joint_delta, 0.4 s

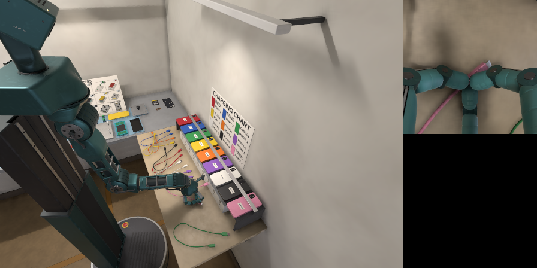R joints -6 2 87 26 -65 85, 479 42 3, 38 -24 -89, -10 -97 22, 4, tips 0 -11 137, 8 5 136, -9 5 136. Torso joints 822. Base. Camera 445 -524 1016, 5 74 -67, 100 -4 3

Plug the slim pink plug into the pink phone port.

R503500504503491492499t500500500i498499501m500500501 B500500500
